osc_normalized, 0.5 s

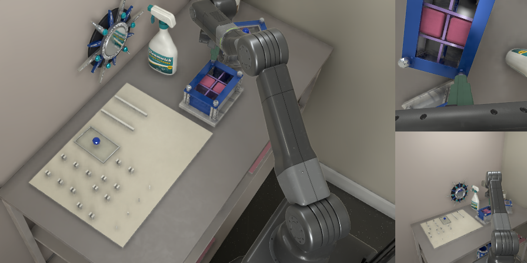R 621 -422 123, 1 0 -100, 92 40 1, 0. Base. Camera 78 642 1445, 26 -49 -83, -82 -57 8

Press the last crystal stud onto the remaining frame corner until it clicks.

[0.023, 0.230, 0.351, 0.000, -0.003, 0.091, 0.33, 0.000, 0.000, 0.000]
